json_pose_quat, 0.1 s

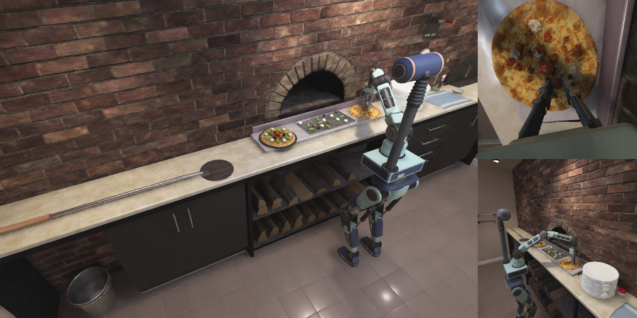R 583 -323 41, 0 0 -100, 98 18 0, 27. Base. Camera -863 1353 1030, 75 -28 -60, -38 -92 -5
{"arm": {"position": [0.583, -0.323, 0.041], "rotation": [0.002, -0.639, -0.769, 0.001], "gripper": 0.027}, "base": [0.000, 0.000, 0.000]}

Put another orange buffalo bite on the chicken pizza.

{"arm": {"position": [0.583, -0.322, 0.045], "rotation": [0.002, -0.640, -0.768, 0.002]}}
